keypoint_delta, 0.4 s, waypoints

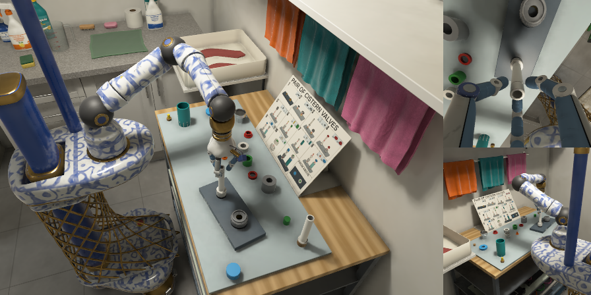R 2 797 719, -1 100 -1, -97 -1 -24, 31, tips 0 -24 147, 20 12 146, -21 12 146. Base. Camera 1815, 0 70 72, 100 0 0

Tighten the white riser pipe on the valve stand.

R499500500482499534520499466t500499500i501500500m499500500 B500500500
